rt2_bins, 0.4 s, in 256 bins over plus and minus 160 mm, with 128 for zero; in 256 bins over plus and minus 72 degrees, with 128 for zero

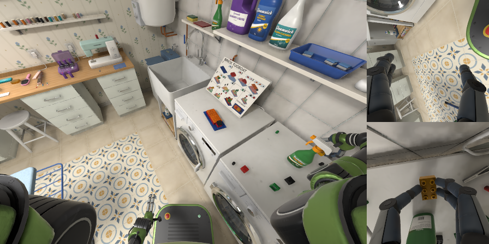R 434 -809 920, 5 -10 -99, -89 -46 0, 25, tips 0 -20 144, 12 22 146, -12 22 147. L 202 219 512, 72 0 -69, -69 0 -72, 126, tips 0 75 145, 12 -74 147, -12 -74 147. Base. Head 0 52. Camera 107 -3 1595, 62 0 -78, 0 -100 0

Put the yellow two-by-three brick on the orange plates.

0 152 144 135 128 128 128 234 128 128 128 128 128 128 128 128 128 128 128 128 128 128 128 0 128 128 128 128 128 128 128 128 128 128 128 128 128 128
